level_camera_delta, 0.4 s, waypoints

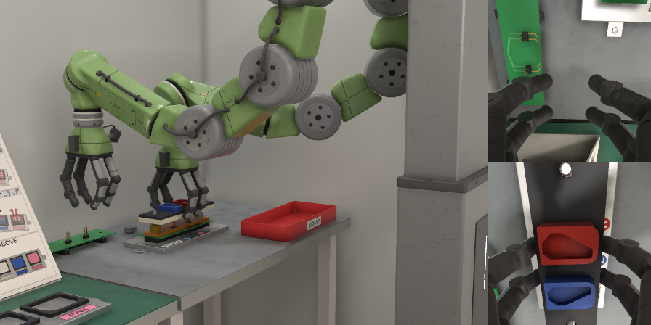R -146 343 1570, 1 100 0, 85 0 -53, 53, tips 18 -35 146, 18 34 146, -18 34 146, -18 -35 146. L -308 293 1440, 0 100 0, 85 0 -53, 33, tips 18 25 146, 18 -24 146, -18 -25 147, -18 25 146. Base. Camera 407, 0 15 99, 100 0 0

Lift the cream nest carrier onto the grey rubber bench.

R500461500500500500485t500520495i500471491m500471491r500530491 L500500500500500500501t500500500i500500500m500500499r500500500 B500500500
